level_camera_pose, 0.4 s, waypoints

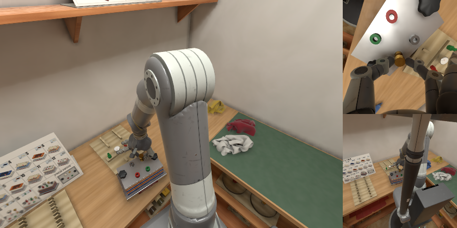R -166 698 452, -11 99 3, -95 -11 28, 23, tips 0 -25 176, 30 119 162, 0 22 178, -30 124 158. Base. Head -35 41. Camera 1719, 0 66 75, 100 0 0
R458675363489599503405489528023t500500500i500500500m500500500r500500500 B500500500 E500500

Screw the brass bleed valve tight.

R458675363490599506417489555005t500518493i500491507m500471487r500488510
